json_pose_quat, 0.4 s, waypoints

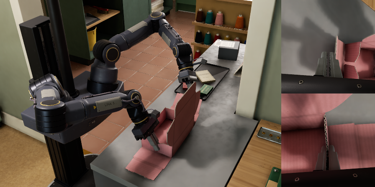R 526 -105 32, 50 3 -87, 2 -100 -1, 2. L 526 222 75, 49 -44 -76, 3 -86 51, 5. Base. Camera 1002 -900 888, -47 69 -55, 84 54 -4
{"right": {"position": [0.526, -0.105, 0.032], "rotation": [0.010, -0.966, -0.010, -0.257], "gripper": 0.002}, "left": {"position": [0.526, 0.222, 0.075], "rotation": [0.255, 0.933, 0.082, 0.239], "gripper": 0.005}, "base": [0.000, 0.000, 0.000]}

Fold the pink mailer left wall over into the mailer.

{"right": {"position": [0.526, -0.105, 0.025], "rotation": [0.005, -0.967, -0.010, -0.256], "gripper": 0.000}, "left": {"position": [0.527, 0.164, 0.105], "rotation": [0.299, 0.887, 0.126, 0.328], "gripper": 0.050}}
